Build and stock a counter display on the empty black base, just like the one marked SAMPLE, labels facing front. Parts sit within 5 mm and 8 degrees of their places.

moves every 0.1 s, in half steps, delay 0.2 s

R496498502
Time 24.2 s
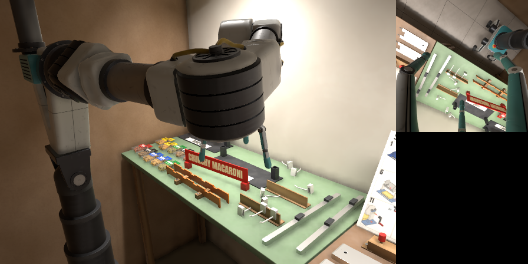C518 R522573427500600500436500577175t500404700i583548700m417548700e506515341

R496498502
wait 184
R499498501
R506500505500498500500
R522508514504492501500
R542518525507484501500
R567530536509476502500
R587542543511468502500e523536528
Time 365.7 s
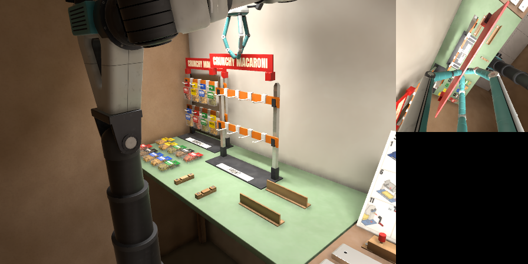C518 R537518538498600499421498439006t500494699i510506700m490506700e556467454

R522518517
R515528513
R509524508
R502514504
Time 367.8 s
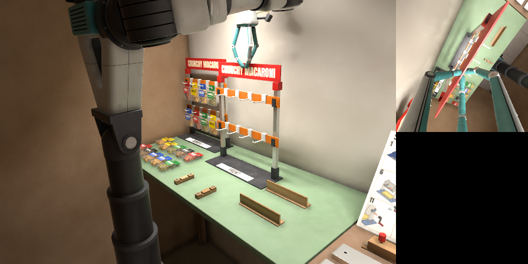C518 R545529543496600497420495440006t500494699i510506700m490506700e555472458

Rt500497499i505503500m495503500
Ri504502499m496502499
Rt500497499i504502499m496502499
Rt500496499i505503500m495503500
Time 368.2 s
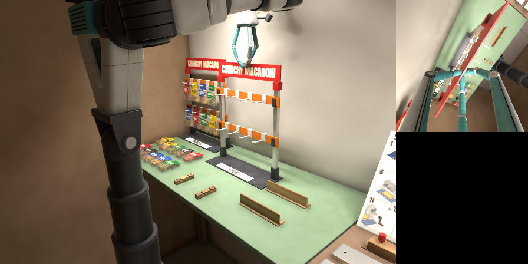C518 R545529543496600497420495440008t500493699i510506700m490506700e555473458

Rt500494500i504502501m496502501
Rt500492501
Rt500491501
Rt500491501
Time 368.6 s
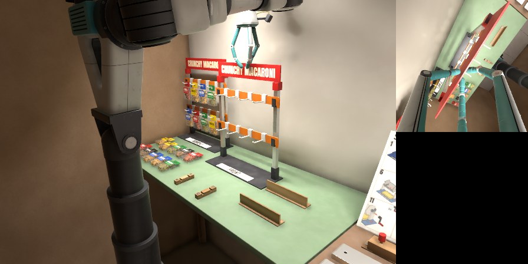C518 R545530543496600497420495440021t500487698i516510699m484510700e555473458

Rt500492501
Rt500492501
Rt500493501
Rt500496500
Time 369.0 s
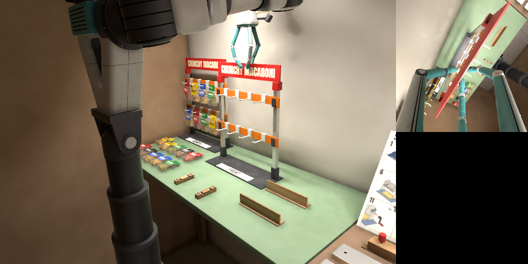C518 R545529543496600497420495440030t500476699i517510700m483510700e555473458

hold
hold
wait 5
R493472499
R491446498
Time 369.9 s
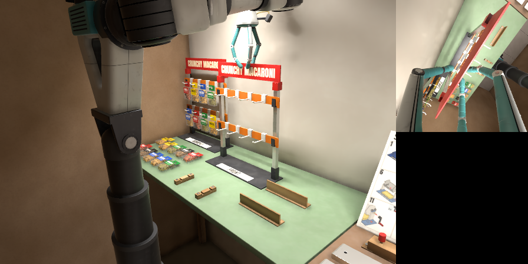C518 R545529543496600497420495440034t500469699i517510700m483510700e555473458

R490426496500502500500
R488424495500504500500
R485438490500508500500e494456492
R479456481499514499500e499456483
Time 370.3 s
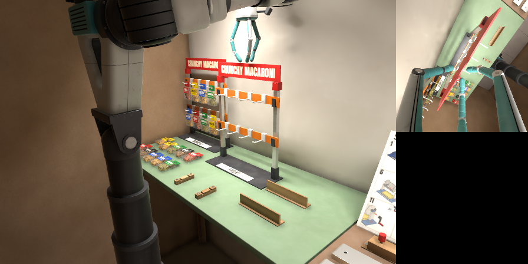C518 R544522542496600497420495441034t500469699i517510700m483510700e555470458

R464480468500524497500
R451500456500534497500
R439524443500544497500
R434544436500552497500
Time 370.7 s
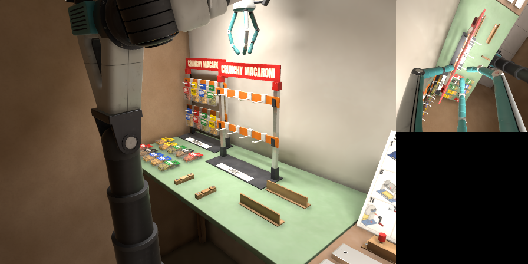C518 R541516539497600497415496448034t500469699i517510700m483510700e554463456

R434566436499552499500
R439584440499552499500
R444608442499552499500
R446626444499552499500
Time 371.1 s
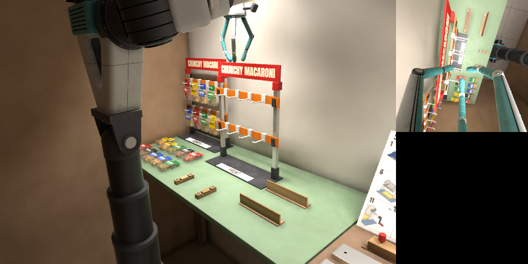C518 R532523530498600498404498472034t500469699i517510700m483510700e559464448

R450642445501554499500
R452652446501554499500
R458658451501554499500e517588478
R464662457501554499500
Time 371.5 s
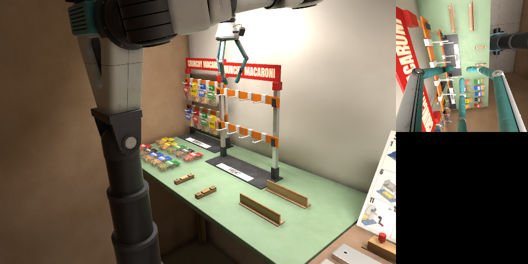C518 R524543521499600499400499501034t500469699i517510700m483510700e564473443

R471666463501552499500
R478664470501550499500
R484652475500544500500
R489632482501538499500
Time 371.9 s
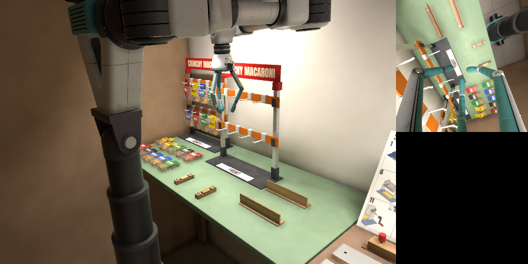C518 R519569514500600500404500529034t500469699i517510700m483510700e566486440

R492604488501530499500
R494574492501522499500
R496544496
hold
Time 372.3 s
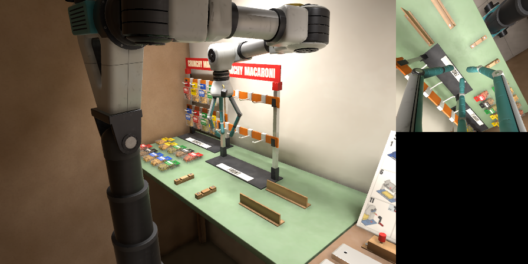C518 R518590512500600500412500548034t500469699i517510700m483510700e566498439

hold
hold
hold
hold
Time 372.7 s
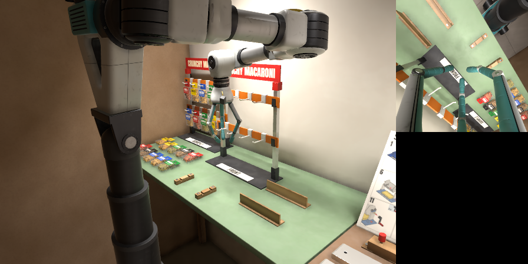C518 R518594511500600500414500552034t500469699i517510700m483510700e565502439

B500502501
B499510502
B498522505
B497534508
B496544510
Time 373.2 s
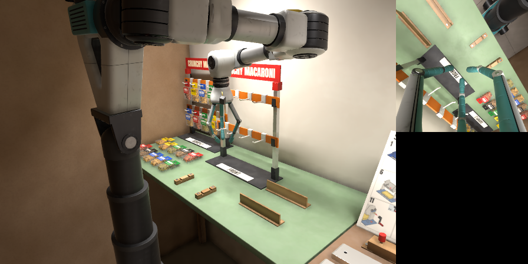C518 R517594512500600501414500551034t500469699i517510700m483510700e564502440

B495553512
B494559514
B494563515
B493565515
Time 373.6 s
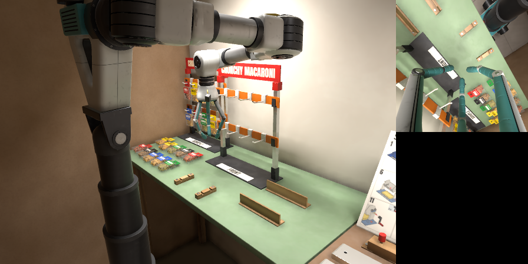C518 R502594527500600500413500549034t500469699i517510700m483510700e550502459

B493565516
B493564516
B494561515
R501498496 B495556513
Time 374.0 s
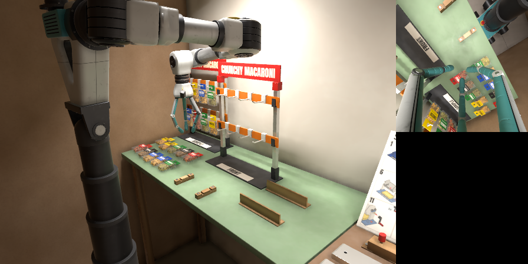C518 R477594550500600500411500545034t500469699i517510700m483510700e530502482

B496548511
B496539509
B497529507
B498518505
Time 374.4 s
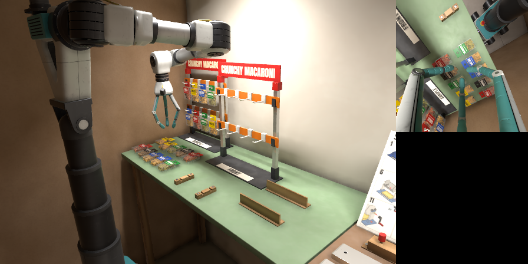C518 R455594569501600500409500541034t500469699i517510700m483510700e512502501

hold
hold
hold
hold
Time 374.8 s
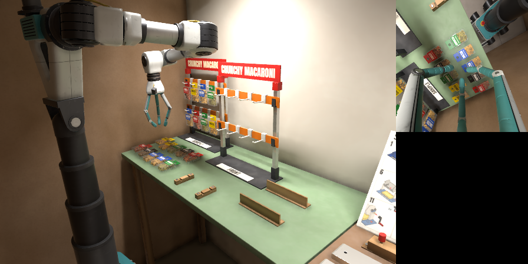C518 R447594575501600500408501540034t500469699i517510700m483510700e505502508

hold
hold
hold
hold
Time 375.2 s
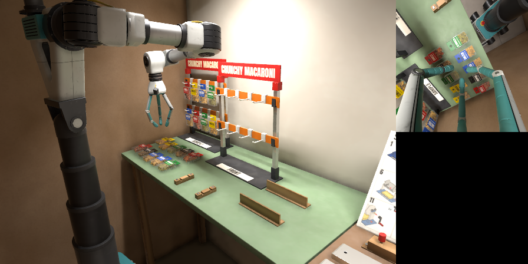C518 R449594574500600500408500540034t500469699i517510700m483510700e505502508

hold
hold
R498516496
R500536494499500501500
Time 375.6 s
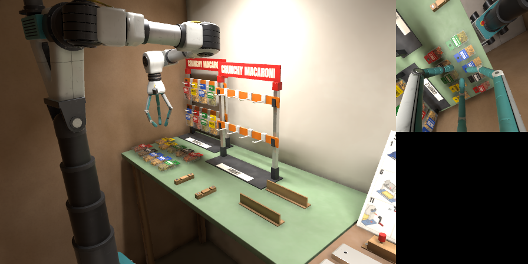C518 R448594574500600500408500540034t500469699i517510700m483510700e504502509

R502562489497500503500
R505582486496500504500
R508604483496500504500
R507616480497500506500
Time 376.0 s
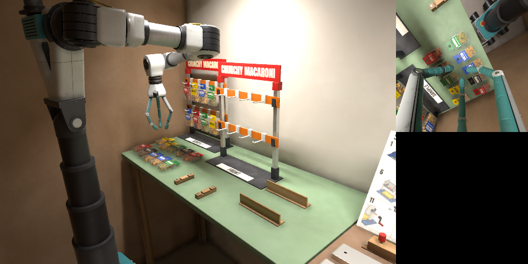C518 R448598573499600500408500540034t500469699i517510700m483510700e504504508

R505612483
R501598487499500504500
R497576492
R496554496e490524502
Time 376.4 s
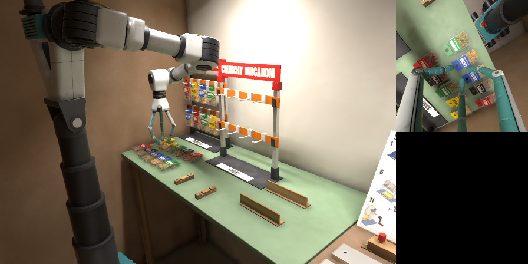C518 R450615571496600497408498540034t500469699i517510700m483510700e503514506

R496532499e495510503
Re497506500
hold
hold
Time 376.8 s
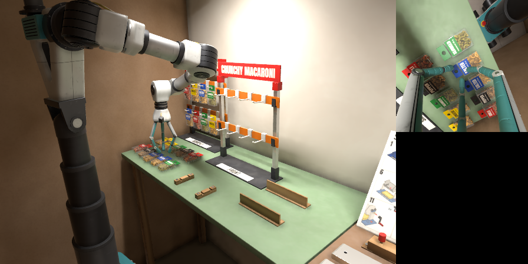C518 R449626570495600497408497540034t500469699i517510700m483510700e501519506

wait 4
R499498501
hold
hold
hold
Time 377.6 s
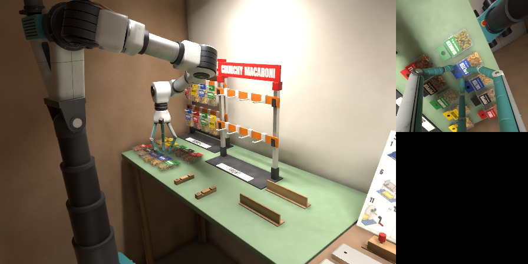C518 R449627570495600497408497540034t500469699i517510700m483510700e501520505

hold
Rt500493500i507504500m495503499
Ri510506502
Ri510506502m494503500
Ri510506501m493504500
Ri510506501m493504500
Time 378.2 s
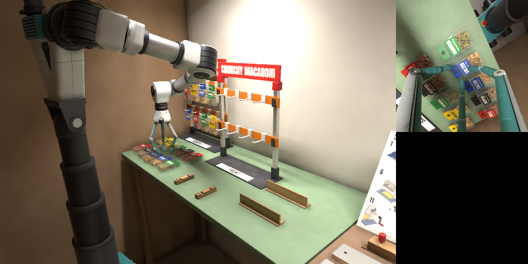C518 R449627570495600497408497540046t500463699i523514701m479512699e501520505

Ri510506501m493504500
Ri511506501m494503500
Ri511506500
Ri511506500
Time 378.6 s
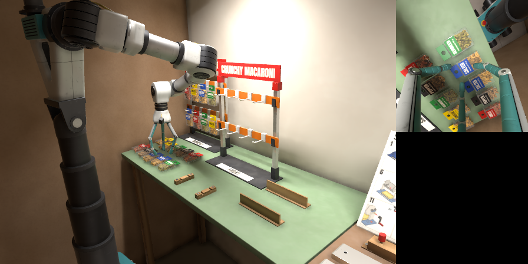C518 R449627570495600497408497540063t500462699i536521703m471517699e501520505

Ri511506499
Ri511506499
Ri510506499
Ri509505498
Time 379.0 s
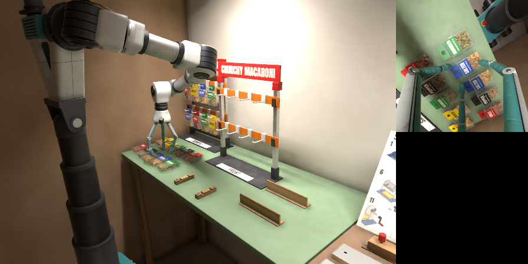C518 R449627570495600497408497540076t500462699i550529703m467519699e501520505

Ri507504498
R496500499i505503498
R494514497500498497500i504502499
R490528496
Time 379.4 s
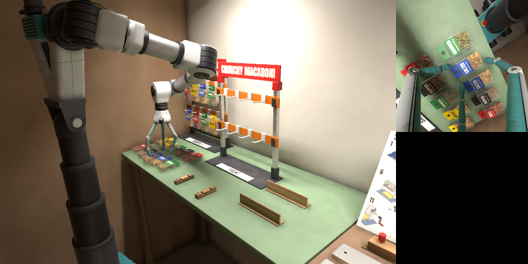C518 R449627570495600497408497540085t500462699i562536701m467519699e501520505

R490540496i501501500
R491544498
R494540497
R496532499
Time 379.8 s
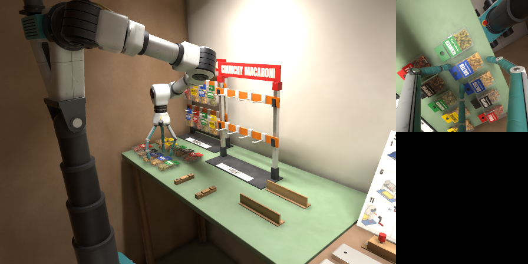C518 R449630569496600497408498539088t500462699i566538700m467519699e500522506

R496520499
hold
hold
hold
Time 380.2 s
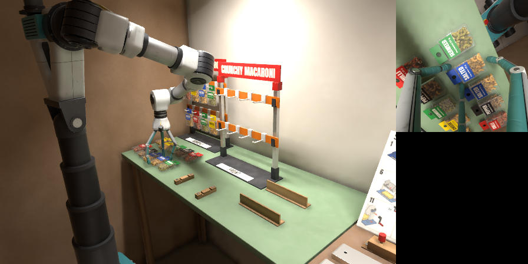C518 R448636569496600497408498539088t500462699i566538700m467519699e498525506

hold
Rt500506500i494497500m505497500
Ri493496501
Rt500506500m505497500
Rt500506500i495497500m505497500
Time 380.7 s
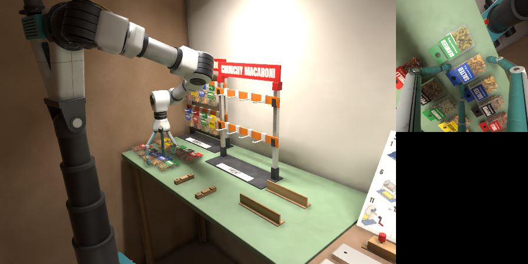C518 R448637569496600497408498539085t500464699i564537700m468518699e498525506

Ri494496500m505498500
Rt500506500i493495501m505498500
Rt500507499i492494501m506498500
Rt500509498m507497499
Rt500509498i493493501m508496498
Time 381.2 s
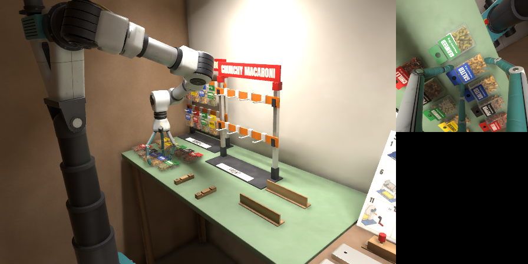C518 R448637569496600497408498539076t500469700i561535700m472516700e498525506

Rt500509498m508495498
hold
hold
R497480500
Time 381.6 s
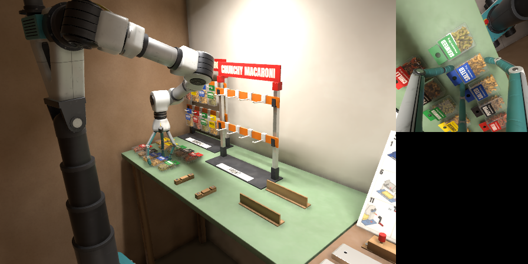C518 R448637569496600497408498539075t500471700i562535700m474517700e498525506

R497460500
R499434501
R497418500
R497412500e524452494
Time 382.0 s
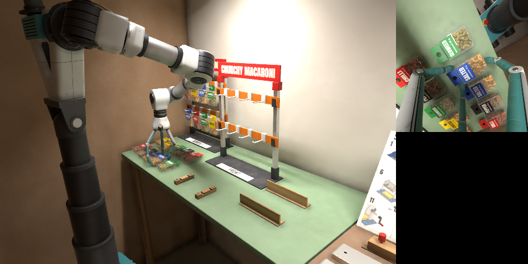C518 R448633569496600497408498539075t500471700i562535700m474517700e498524506

R496416499e521452497
R497430500
R497448500
R497468500
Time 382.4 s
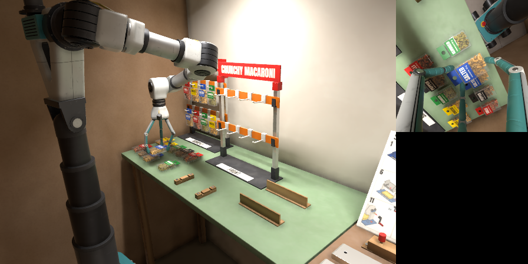C518 R448621569496600497408498539075t500471700i562535700m474517700e502517506

hold
hold
hold
hold
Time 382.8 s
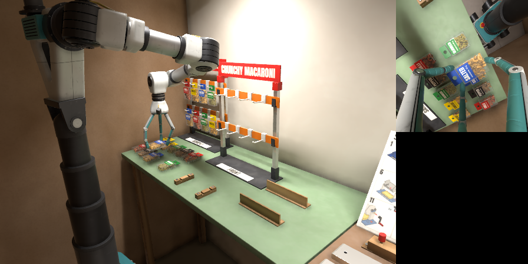C518 R448616569496600497408498539075t500471700i562535700m474517700e503514506

R500504503506498508500
R505512507514498515500
R512520508521496521500
R516522512528494525500
R519522512534494528500
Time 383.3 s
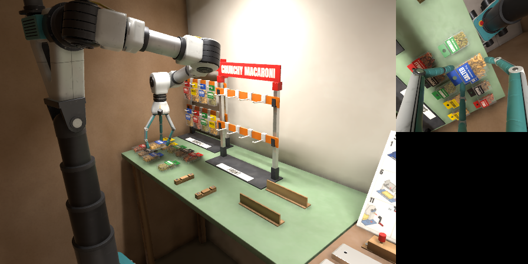C518 R448617570492600501408492538075t500471700i562535700m474517700e504515503

R519522512538492526500
R520520507544492523500
R520516505546492520500
R518512500549494517500
